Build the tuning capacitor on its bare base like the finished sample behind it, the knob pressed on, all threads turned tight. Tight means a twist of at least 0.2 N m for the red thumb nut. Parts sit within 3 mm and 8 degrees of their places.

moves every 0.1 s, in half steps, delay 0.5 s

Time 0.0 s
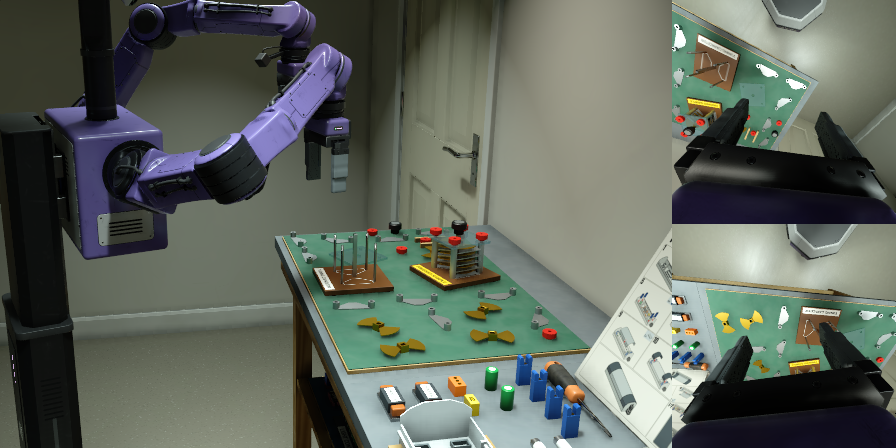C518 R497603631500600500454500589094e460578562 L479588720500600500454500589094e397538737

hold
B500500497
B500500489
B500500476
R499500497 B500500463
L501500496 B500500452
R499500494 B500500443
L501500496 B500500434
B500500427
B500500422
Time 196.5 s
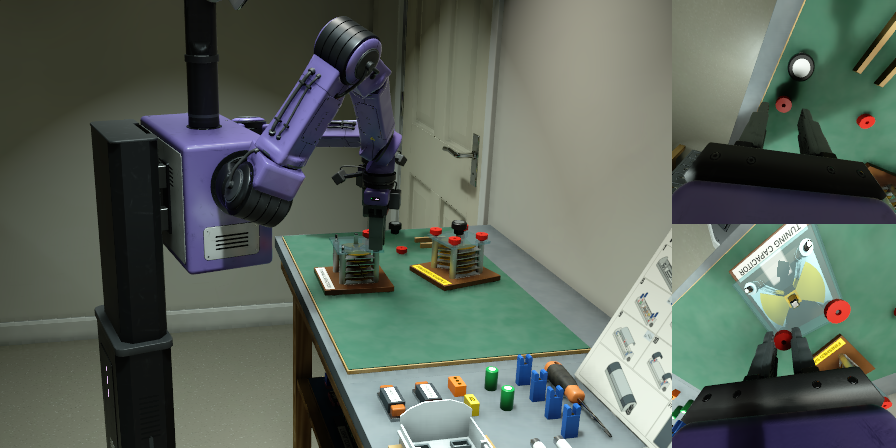C518 R525644661500600501537499593023e503534600 L528656751500600500546500411042e447607772

R498500499499498502513
hold
hold
R500500500498500499500
R500500500498474499500e515508488
R500500500500430500500
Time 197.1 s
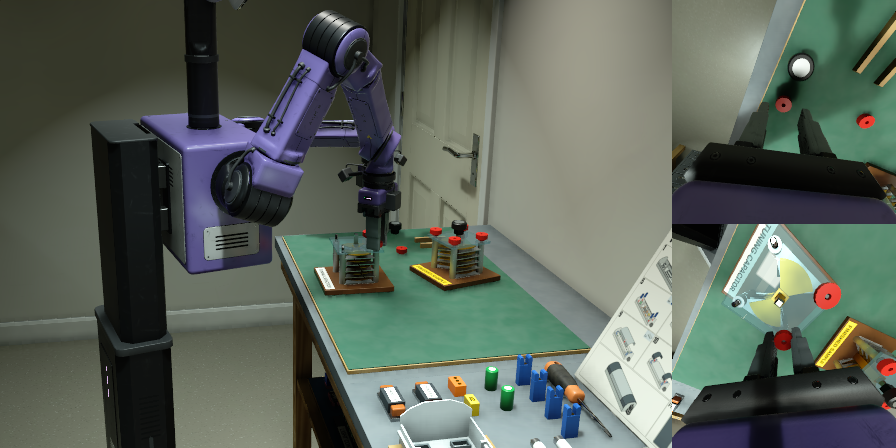C518 R525644661500600501548499588023e501534602 L528656751500600500546500411042e447607772

R500500500500388500500
R501500498502366501500e562540450
R501500498500360500500
R500500500500360500500e564552451
R500500500500360500500
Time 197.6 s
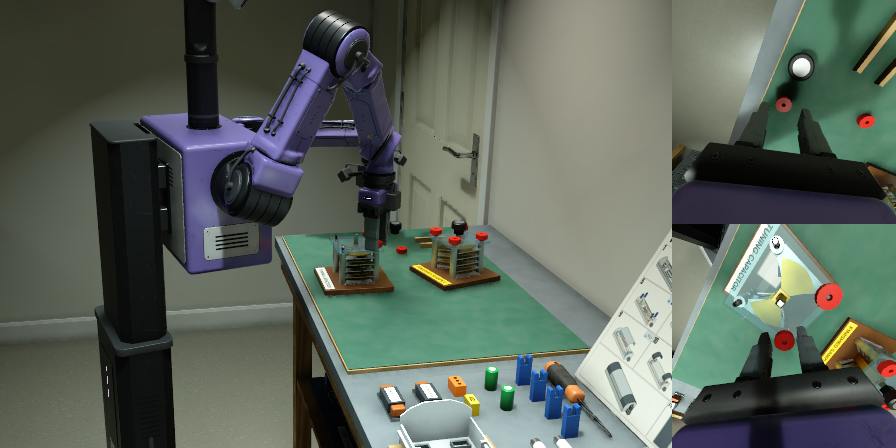C518 R524644661500600500541500591036e504535600 L527656751500600500546500411042e447607772

R500500500500360500500e555558460
R500500500500360500500
R500500500500360500500e546558471
R500500500500360500500
R500500500500358500500
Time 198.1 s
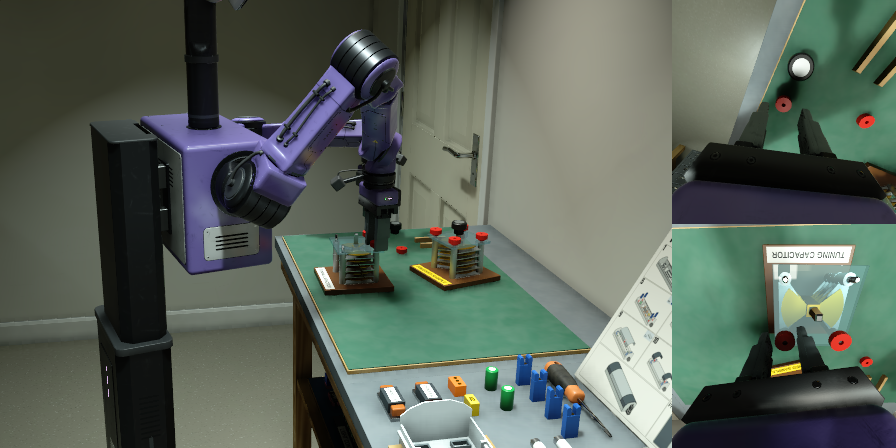C518 R524644660500600500445500583036e517545590 L528656751500600500546500411042e447607772

R500500500500358500500e533554479
R500500500500358500500
R500500500500360500500
R500500500500360500500e523550487
R500500500500360500500
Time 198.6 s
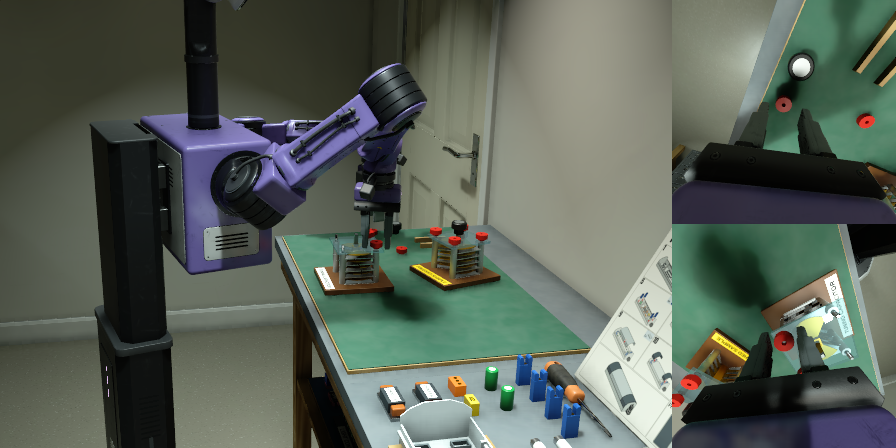C518 R525644661500600500400500492036e526557583 L528656751500600500546500411042e447607772

R500500500500360500500
R500500500500360500500e517548489
R498500499500360500500
R500500500500358500500
R500500500500358500500e513544494
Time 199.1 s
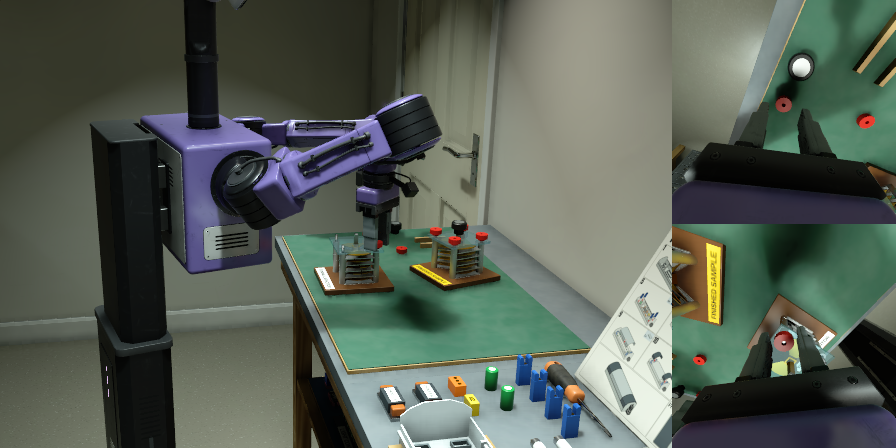C518 R525644661500600500460500408036e532568580 L528656751500600500546500411042e447607772

R500500500500384500500
R500500500500430500500
R500500500500472500477
hold
hold
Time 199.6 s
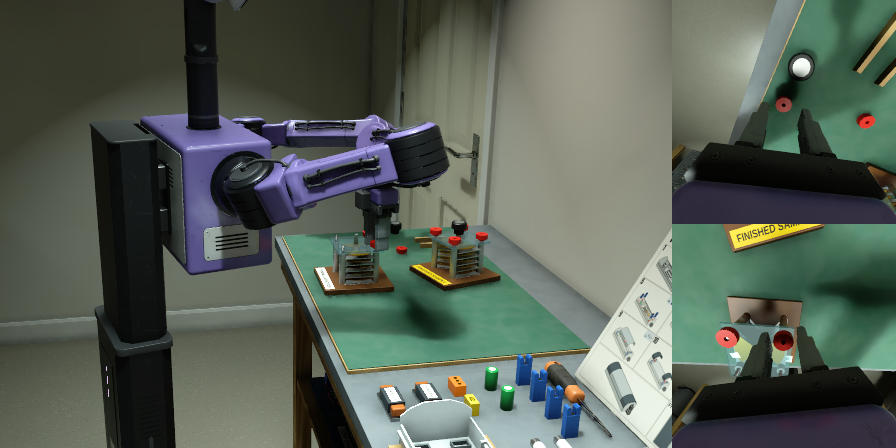C518 R525644661500600500561500421036e535577578 L528656751500600500546500411042e447607772

hold
R500500500500526500500
R500500500500568500500
R500502500500606500500e493474503
R500502500500626500500
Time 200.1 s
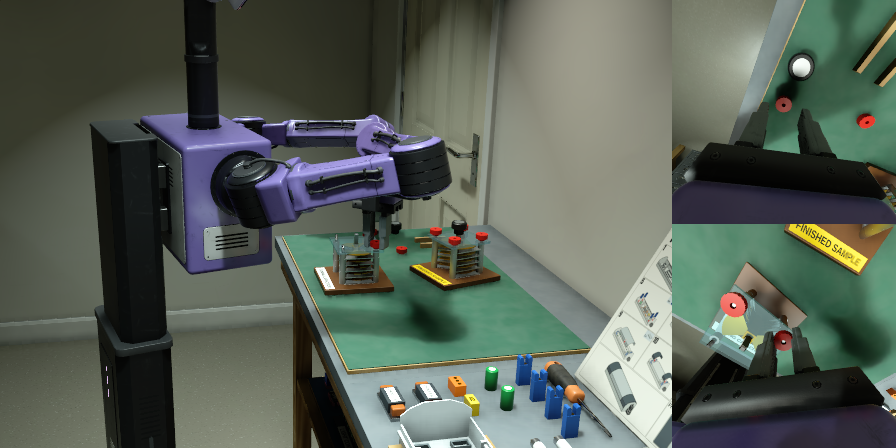C518 R524644661500600500588500453023e536580578 L527656751500600500546500411042e447607772

R500502500500632500500
R500502500500632500500
R501502498500632500500e486460507
R501502498500632500500
R501502498500632500500
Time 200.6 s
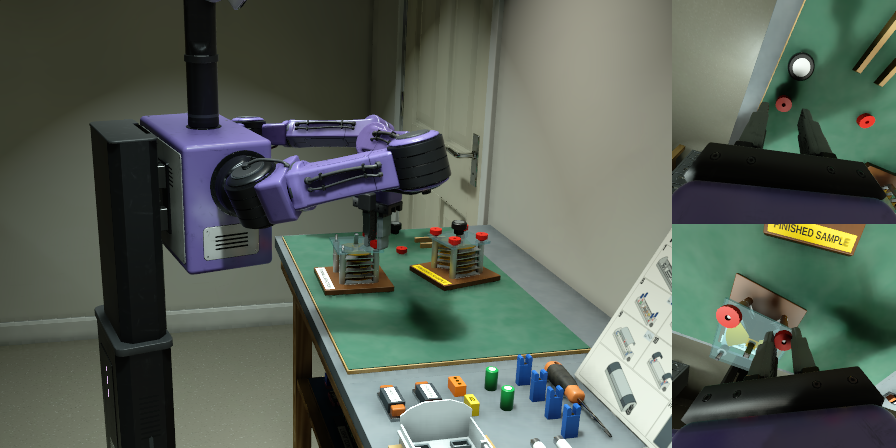C518 R524644661500600500561500421023e535576578 L527656751500600500546500411042e447607772

R501502498500632500500e481458511
R501502498500632500500
R501502498500632500500e477458513
R501502498500622500500
R501502498500600500500
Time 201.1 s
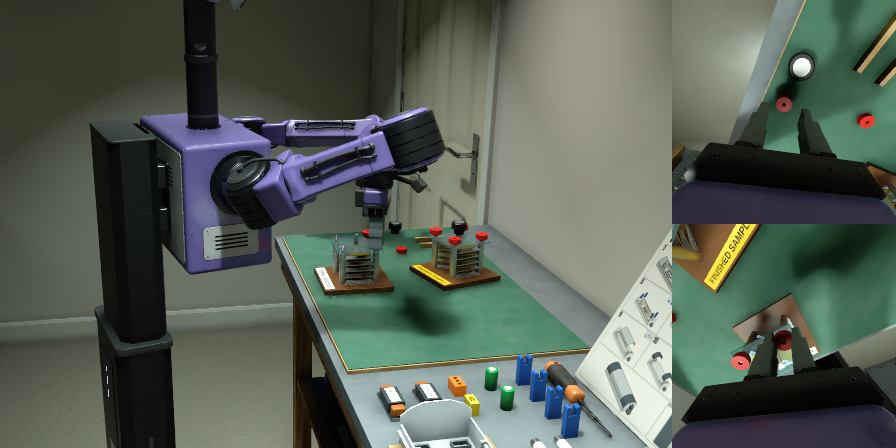C518 R524644661500600500466500406023e531566580 L527656751500600500546500411042e447607772

R501502498500582500500e482470512
R501504498500572500500
R501506498500570500500
R499508497498568499500e483476515
R499508497498568499500e484478516
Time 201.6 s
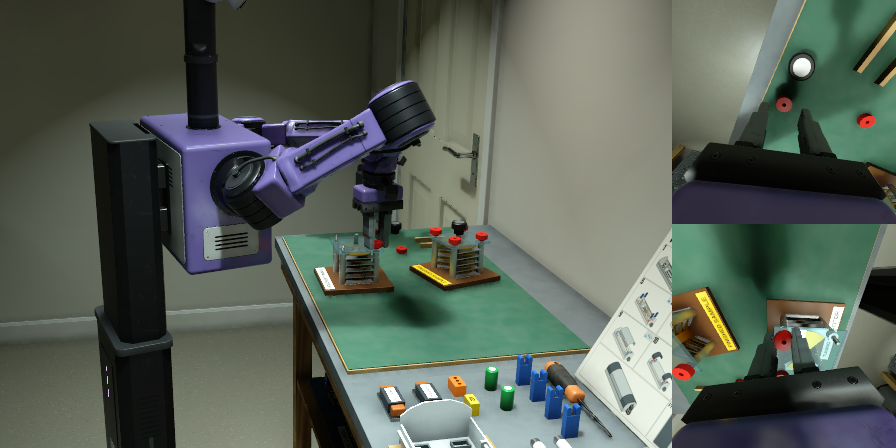C518 R524644661500600500403500475023e526557583 L527656751500600500546500411042e447607772

R499508497498568499500e483478518
R499508497500568500500
R499508497500568500500
R499508497500558500500
hold
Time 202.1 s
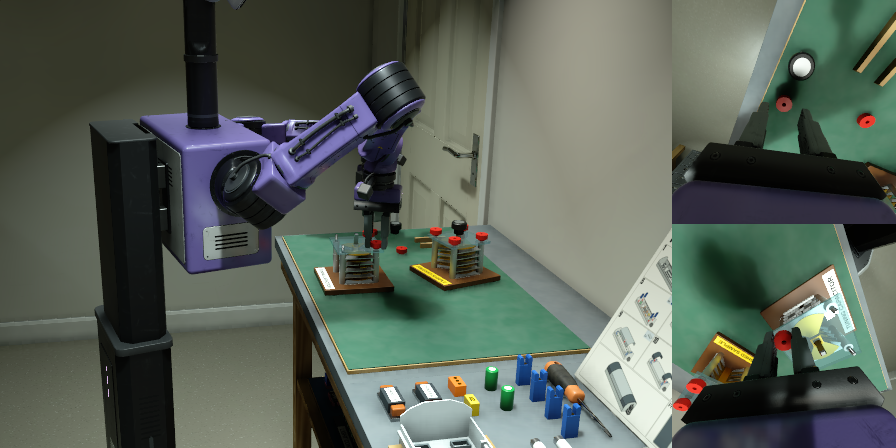C518 R524644661500600500404500529023e523551586 L527656751500600500546500411042e447607772

hold
hold
R499508497497502501500
hold
hold
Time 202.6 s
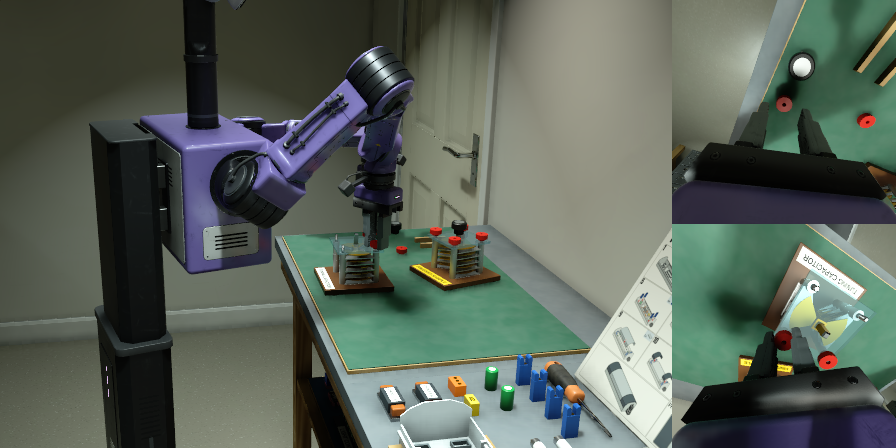C518 R525644661500600501429499570023e518546589 L527656751500600500546500411042e447607772

hold
R498508499500520500500
R498508499500536500500e491492513
R498508499500534500500
R499508497499520502500
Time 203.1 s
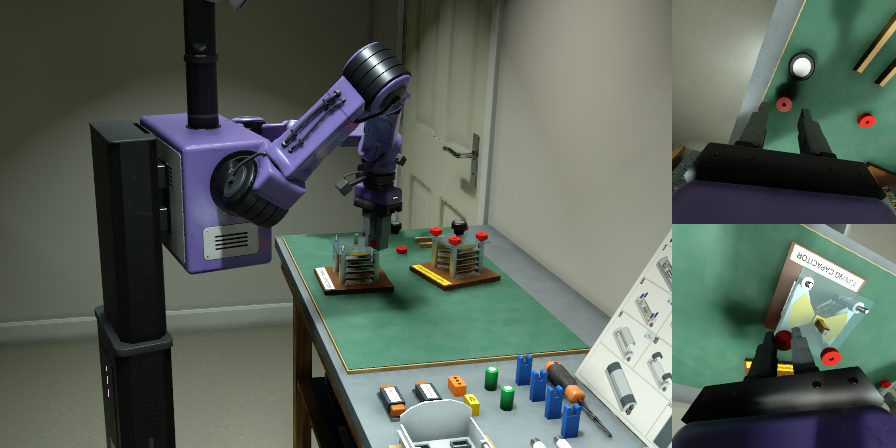C518 R525644661500600500431500573023e518546589 L527656751500600500546500411042e447607772

hold
hold
hold
R498504499
R498500499
hold
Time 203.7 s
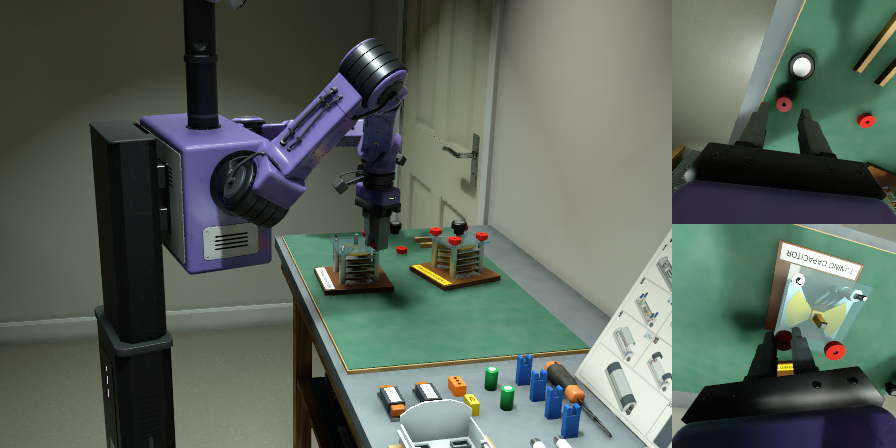C518 R525644661500600501444500583023e516544590 L527656751500600500546500411042e447607772

R498500499499500502513
hold
hold
hold
R500496500 L500504500
R500478500 L498524499
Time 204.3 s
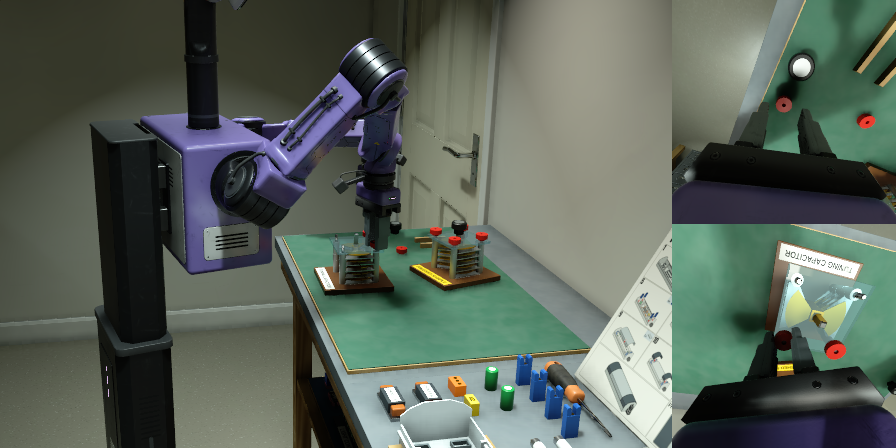C518 R524644661500600500445500584023e516544590 L528656751500600500546500411042e447607772

R504458498501496498500 L498546499
R519444493501480498500 L498558499
R538442487501460498500 L498552499e495530497
R563452477500438500500 L500534500
R583464469498422499500e535550444
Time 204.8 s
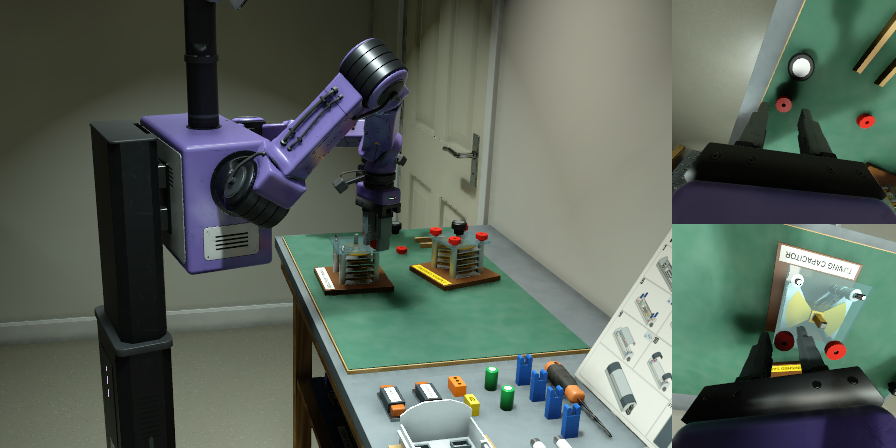C518 R524643661499600500445500584036e516544590 L528657751500600500546500411042e447608772

R592476463498410499500
R592482463498404499506 L500500500500500500471
R588486465500402500500 L498500499
R587488467500402500500
R586490468500402500500e528554476
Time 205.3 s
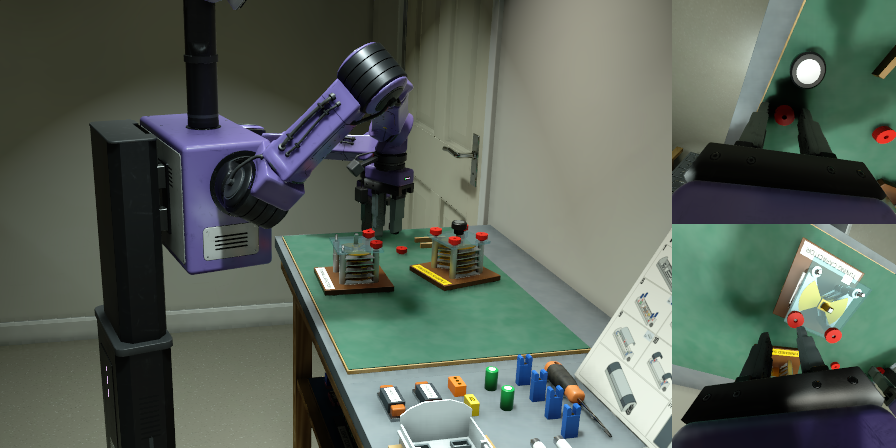C518 R534632657500600501421499562036e517548580 L527667751500600500546500411042e446613772

R587492467498402499500e527552482
R590494466499402497500
R591494465499404497500 L500496500
R591496465501410498500 L500478500
R588498465500418500500 L499454497500496500500
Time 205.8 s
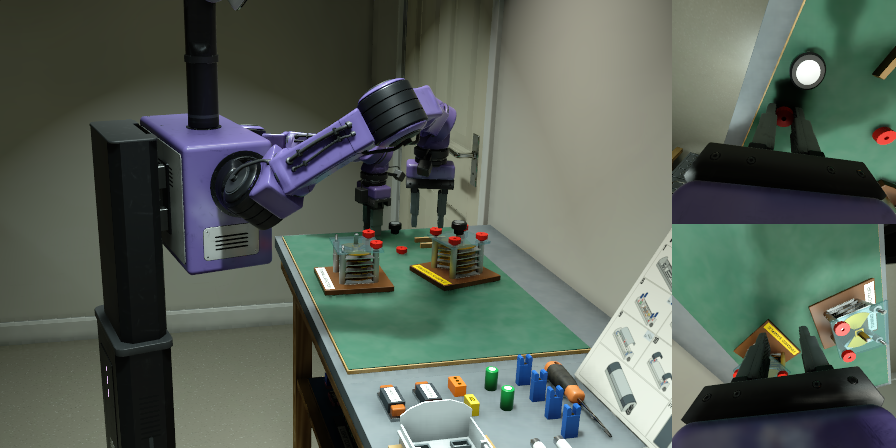C518 R553629650499600500400499493042e525560572 L527667751500600500546500411023e446613772

R575504471500434500500 L496436485500478500500
R558510478499452497500 L489430469500454500500
R532510488499472497500 L484440448500430500500e502460504
L478452432500412500500e503460502
L475464426500402500500e508464498
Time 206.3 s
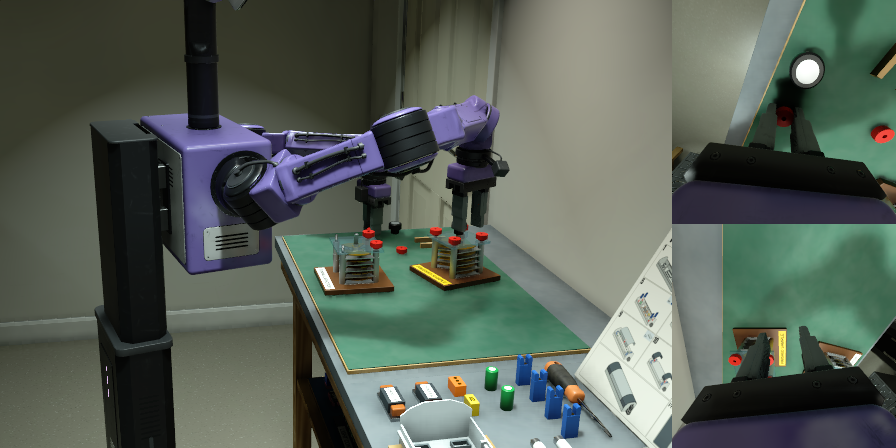C518 R573627642499600500429500430042e529569570 L527664751500600500547500412023e446611772

Re502506497 L475470426499398502500e509460497
L477476427499398502500e512458493
R500500500 L477480430499396502500e516456491
L479482431500396500500e513456492
L478482432500396500500e515456488
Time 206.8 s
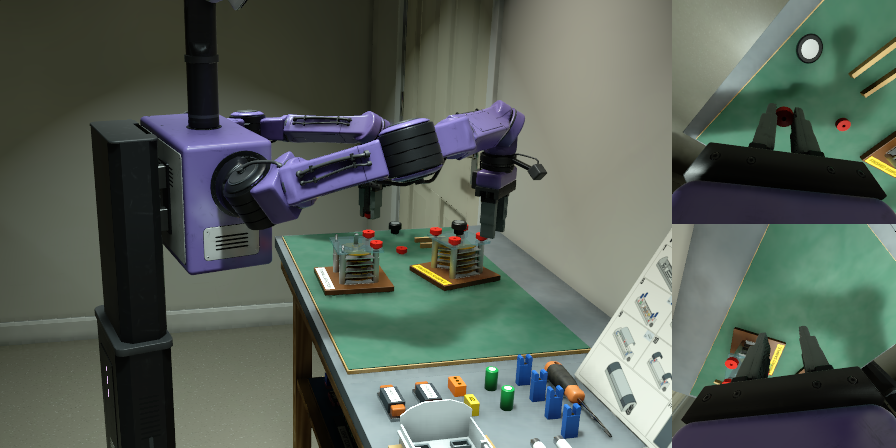C518 R581629639500600500446500416042e531572571 L524651740501600500584500446023e447602773

L480482433500398500500e516456487
L478484435497398501500e518458483
L480484436497396501500e517454482
L478486435497396501500e515452481
L480484436500396500500e519448474
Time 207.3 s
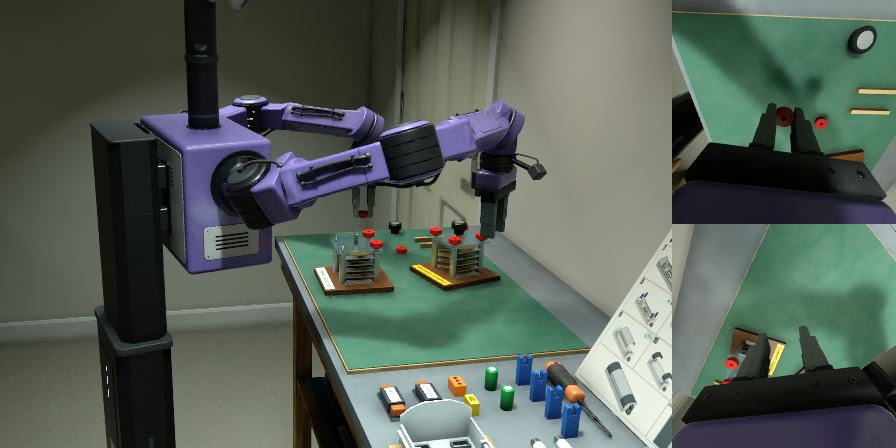C518 R581629639500600500446500416042e531573571 L519647724501600501598499521023e449592771

L478484435500398500500e519446472
L480484433500398500500e519444467
L478484432500398500500e519442465
L479484431499396502500e518440459
L477484430497396501500e517438453
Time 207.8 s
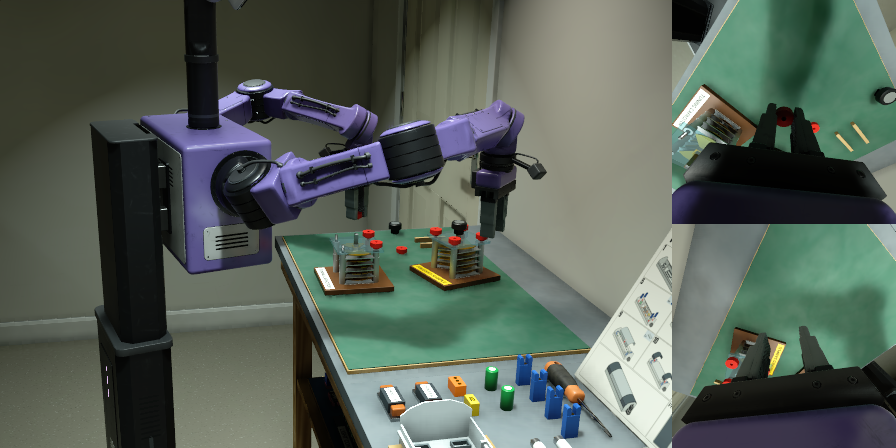C518 R581629639500600500446500416042e531573571 L514643710500600500555500584023e453582767

L477484427498396499500e516438448
L475484423500398500500e514434440
L475486423500404500500e513436434
L475490423500412500500e511440433
L478496435498428499500
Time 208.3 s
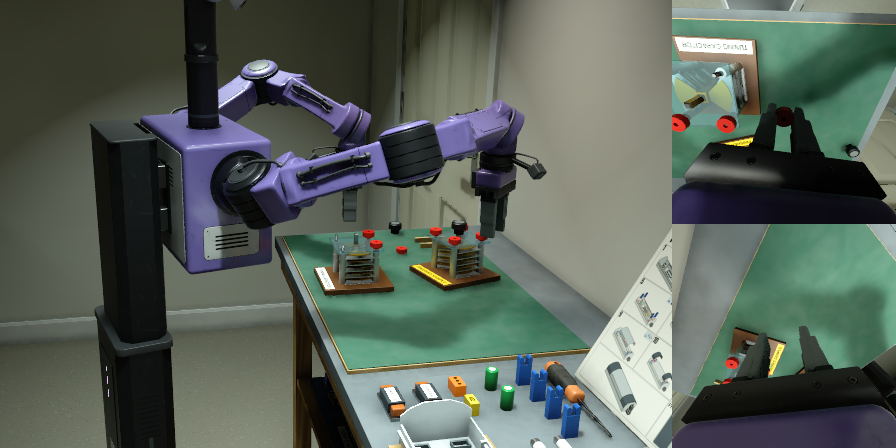C518 R581629639500600500446500416042e531573571 L510640695500600500480500598023e458569758

L484504451498446499500
L492504473498468499500
L496504488
hold
hold
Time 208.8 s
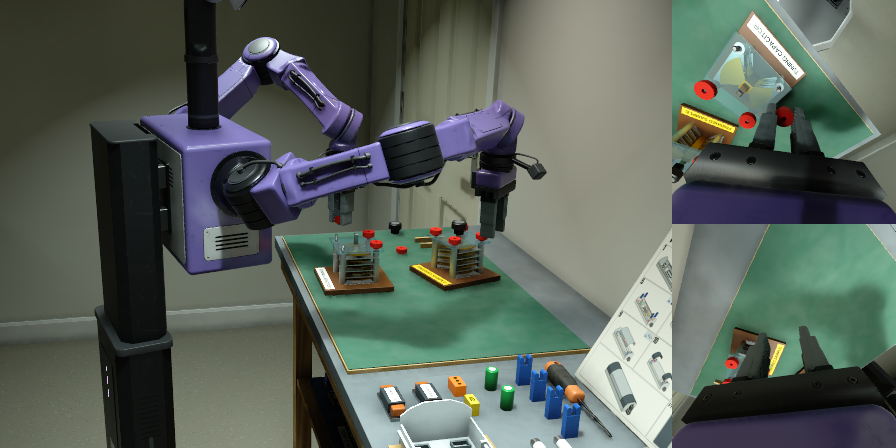C518 R581629639500600500446500416042e531573571 L505637679500600501421499562023e460555744

hold
L500504500
L498510499
L498518499
L498522499
L500524500e512514501
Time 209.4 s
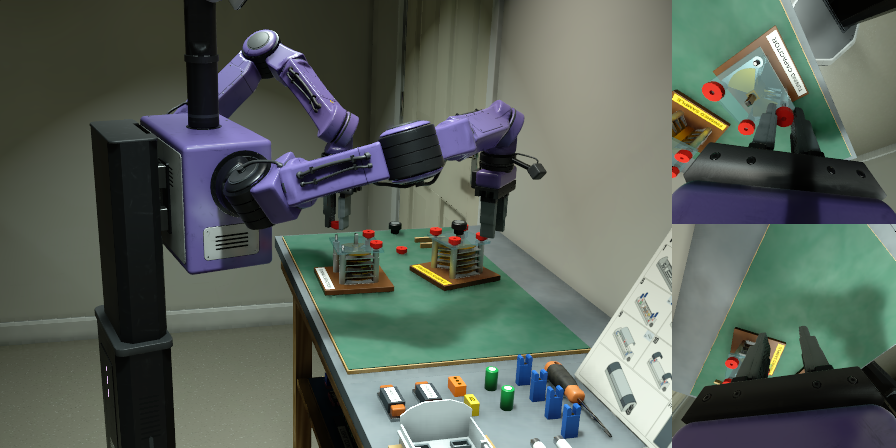C518 R581629639500600500446500416042e531573571 L503638675500600500413500550023e461553741

L500522500
hold
L500506500
hold
hold
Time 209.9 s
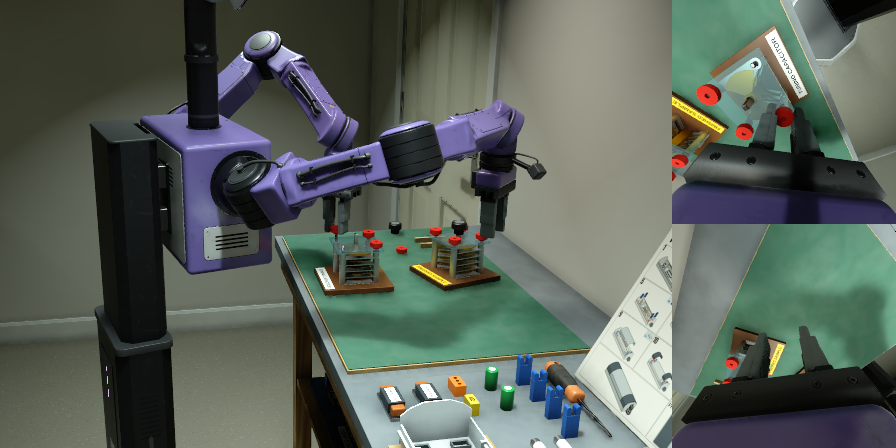C518 R581629639500600500446500416042e531573571 L503642675500600500413500550023e462554740

L500504500499546502500
L500504500499594502500e517546528
L500504500500630500500e523564537
L500504500500640500500
L500504500500642500500e521566531
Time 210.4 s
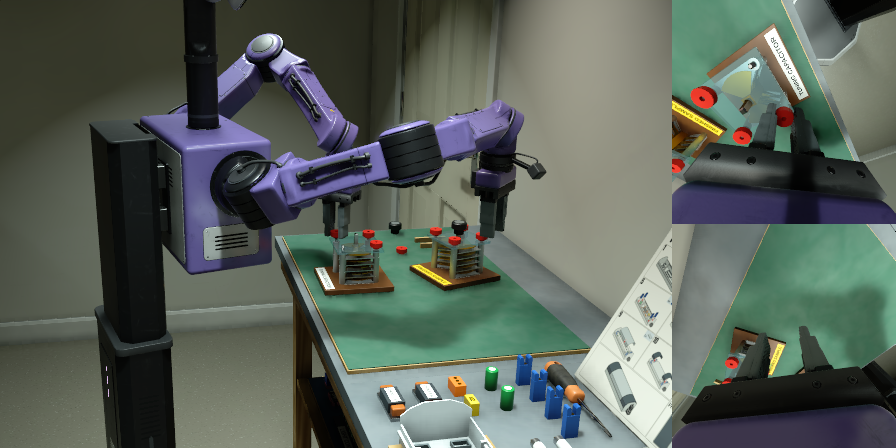C518 R581629639500600500446500416042e531573571 L503643675500600500413500550023e463555741

L500504500500642500500e520570528
L501504498500642500500
L501504498500642500500e517572521
L501502498500642500500
L501502498500642500500e513568513
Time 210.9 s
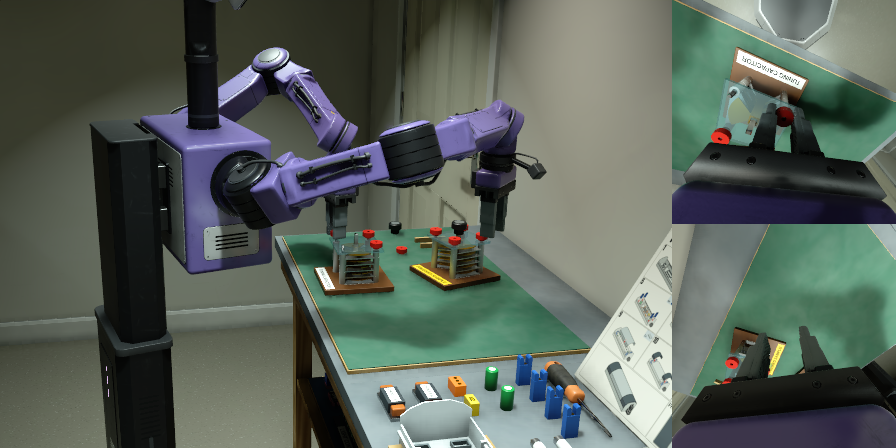C518 R581629639500600500446500416042e531573571 L503643675500600500481500598023e466566747

L501502498500642500500e512570511
L501502498500640500500
L501502498500640500500e512566501
L499502497500640500500e510566499
L499502497500642500500
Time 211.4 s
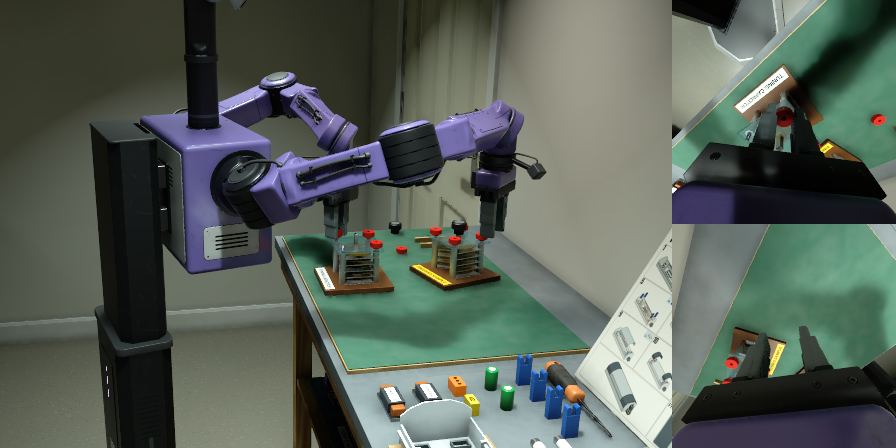C518 R581629639500600500446500416042e531573571 L503643675500600500576500564023e470580752

Re500496500 L499502497500642500500e507566497
L499502497498642499500
L499502497498642499500e504572491
L499502497498642499500
L498502499498642499500e501570484
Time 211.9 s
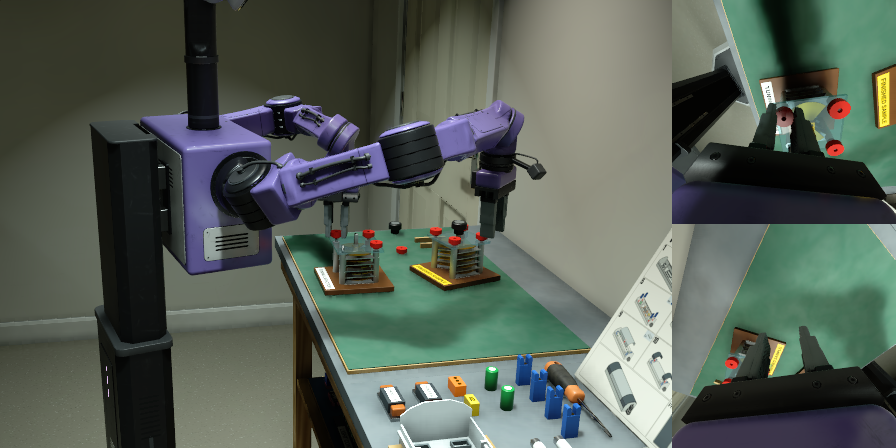C518 R581629639500600500446500416042e531573571 L503643675500600500594500465023e472594752

L498502499498642499500
L498502499498642499500
L498502499498642499500e498534492
L498502499500642500500e499516497
L498500499499642502500e501510496
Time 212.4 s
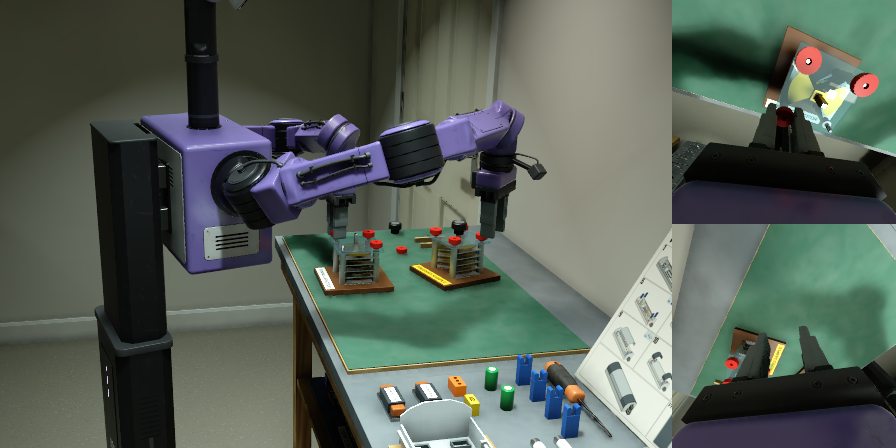C518 R581629639500600500446500416042e531573571 L503643675500600500515500401023e473607751

L498500499499634502500e499508497
L500500500499594502500
L500500500499548502500e500500500
hold
hold
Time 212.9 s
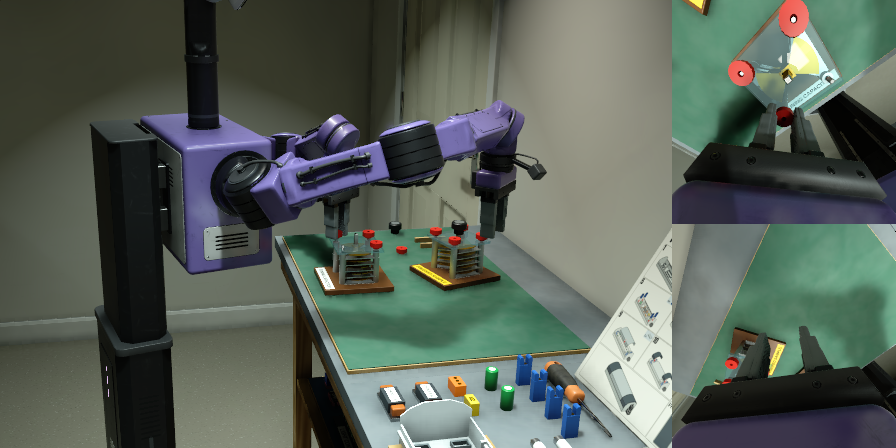C518 R581629639500600500446500416042e531573571 L503643675500600500421501439023e473614749

hold
L500500500500500500513
hold
hold
hold
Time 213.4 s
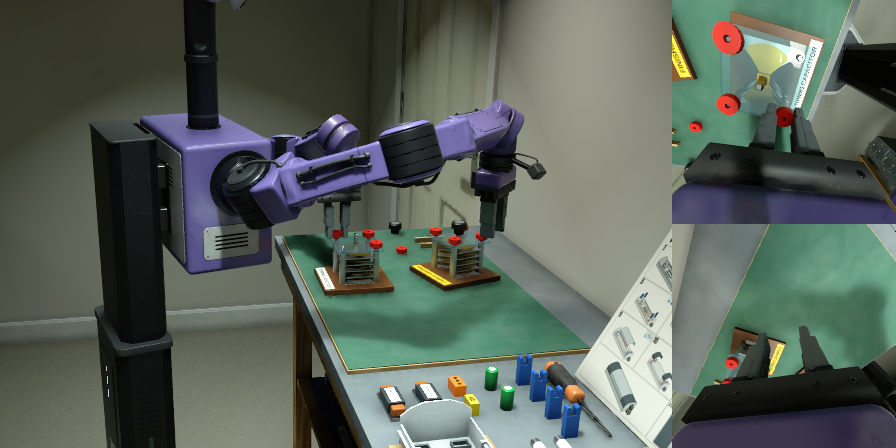C518 R581629639500600500446500416042e531573571 L503643675500600500403500476023e473614748

L500500500499492502500
L500500500499452502500
L499500502500408500500
L499500502500374500500e499444516
L500500500500364500500
L498500499500362500500e498444511
